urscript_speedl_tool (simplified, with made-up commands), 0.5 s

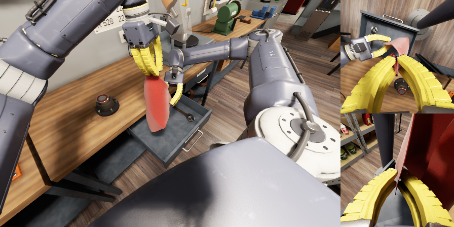R -3 446 398, -17 51 -84, -98 0 20, 0. L -55 253 374, 16 98 -6, -33 0 -94, 3. Camera 1477, 0 79 61, 100 0 0

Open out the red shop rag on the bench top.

right: speedl(in_tool([-0.025, -0.008, -0.117, -0.30, -0.51, 0.12]), a=5)
right: rq_move(253)
left: speedl(in_tool([-0.033, -0.036, 0.024, 0.22, -0.01, -1.26]), a=5)
left: rq_move(241)
